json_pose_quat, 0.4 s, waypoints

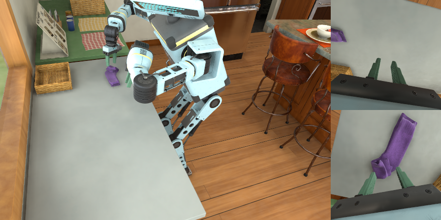R 410 -303 873, 11 9 -99, 75 64 14, 56. L 378 78 959, 34 -1 -94, 2 100 0, 30. Base. Camera 596 1180 1741, -28 -70 -65, -94 33 5
{"right": {"position": [0.410, -0.303, 0.873], "rotation": [0.029, 0.419, 0.905, 0.063], "gripper": 0.056}, "left": {"position": [0.378, 0.078, 0.959], "rotation": [0.170, 0.011, 0.985, -0.003], "gripper": 0.030}, "base": [0.000, 0.000, 0.000]}

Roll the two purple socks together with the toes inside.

{"right": {"position": [0.396, -0.317, 0.845], "rotation": [0.041, 0.418, 0.904, 0.084]}}
